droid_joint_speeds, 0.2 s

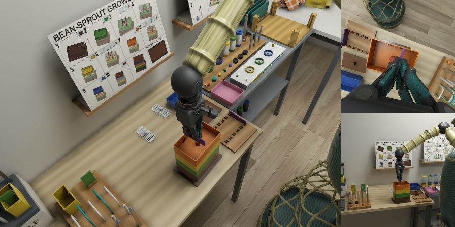R joints 129 3 55 101 -46 -59 86, 614 178 1036, -7 1 -100, 25 97 0, 3. Torso joints 641. Base. Camera 399 642 1767, 34 -54 -77, -89 -45 -8

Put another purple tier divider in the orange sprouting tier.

[-0.03, -0.05, -0.02, -0.03, -0.01, 0.03, 0.00, 1.00, 0.000, 0.000, 0.000, 0.00]
